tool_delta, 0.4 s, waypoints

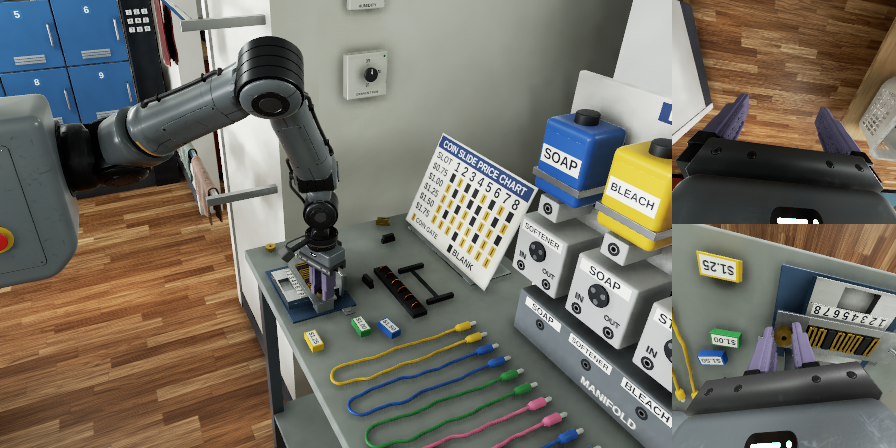R -35 730 944, 0 100 0, -72 0 70, 24. L -869 753 1264, 0 100 0, -93 0 -37, 94. Base. Camera 786, 0 51 86, 100 1 0

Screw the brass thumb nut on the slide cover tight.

R500501500500500447515 L500500500 B500500500
